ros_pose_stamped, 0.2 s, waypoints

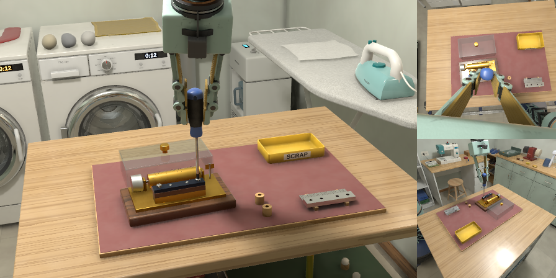R 583 -462 238, -1 -34 -94, -98 17 -6, 31. Camera 755 580 652, -17 -90 -41, -98 20 -3
pose: {position: {x: 0.5831, y: -0.4625, z: 0.2381}, orientation: {x: 0.631, y: -0.757, z: 0.130, w: 0.112}}
gripper: {position: 0.0307}

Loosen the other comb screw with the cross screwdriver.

pose: {position: {x: 0.5807, y: -0.4637, z: 0.2361}, orientation: {x: 0.733, y: -0.660, z: 0.137, w: 0.094}}
gripper: {position: 0.0009}
